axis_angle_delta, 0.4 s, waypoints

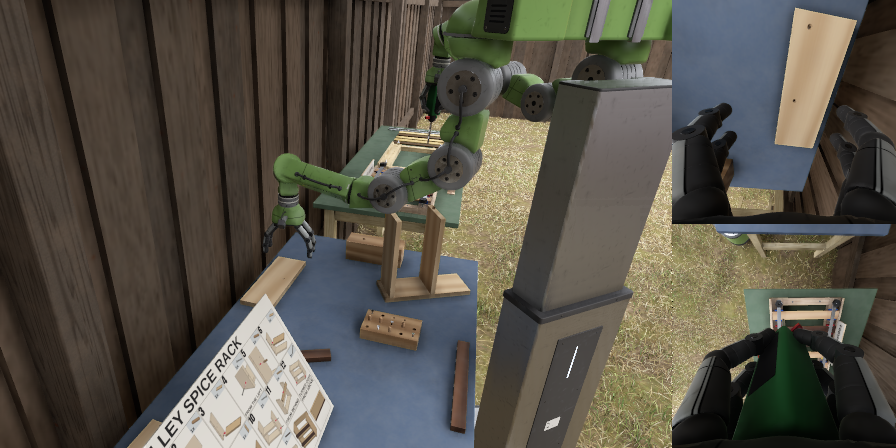R 703 -154 458, 6 2 -100, 61 79 5, 18, tips 20 -16 145, 18 18 145, -18 18 145, -18 -18 145. L 452 480 130, 3 -1 -100, 55 84 1, 117, tips 19 67 147, 18 -67 146, -18 -66 147, -18 66 147. Base. Camera -693 831 790, 83 -36 -43, -39 -92 3

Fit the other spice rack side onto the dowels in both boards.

right position: 0.0 0.0 0.1; gripper: 0.3; thumb: -0.1 2.8 -1.5; index: -0.1 -4.2 -2.8; middle: -0.1 -4.1 -2.5; ring: -0.1 4.1 -2.5
left position: -0.8 6.7 -5.0; rotation: 0.06 0.25 -0.97 7.6; thumb: 0.0 0.0 0.0; index: 0.0 0.0 0.1; middle: 0.0 0.1 0.0; ring: 0.0 0.0 0.0
base: 0.0 0.0 0.0
